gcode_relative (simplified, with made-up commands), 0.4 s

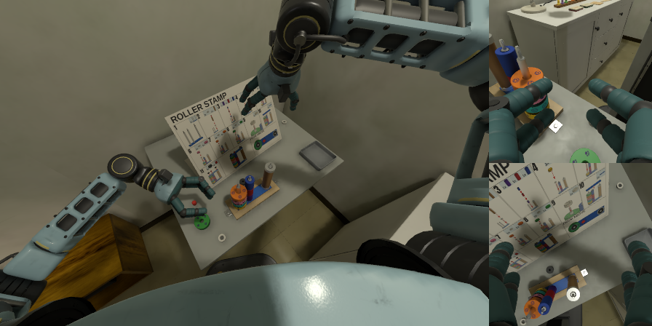R 485 -134 322, 42 0 -91, 0 -100 0, 112, tips 19 -66 131, 19 67 131, -19 66 131, -19 -66 131. L 307 70 147, -42 -83 -36, -89 45 0, 35, tips 19 26 131, 19 -26 131, -19 -26 131, -19 26 131. Base. Head -9 55. Camera 124 -11 586, 56 -9 -82, -16 -99 0

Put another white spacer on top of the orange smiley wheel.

T2 G91 G1 X-50.7 Y-17.6 Z-56.1 A-0.5 B0.6 C-11.8 S35.9
